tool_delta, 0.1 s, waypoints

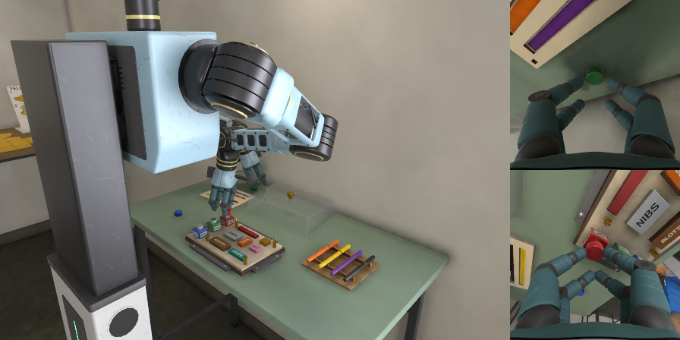R -104 490 989, -15 99 3, -22 0 -98, 20, tips 19 -18 130, 19 18 131, -19 6 128, -19 -7 128. L 9 526 1285, 33 94 10, -29 0 96, 33, tips 19 25 131, 19 -24 131, -19 -23 130, -19 24 130. Base. Camera 557, 0 35 94, 100 0 0

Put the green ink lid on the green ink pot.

R500501507500500501486t500509497i500486495m500497499r500504498 L502500508500500501504t500502500i500498500m500497500r500503500 B500500500
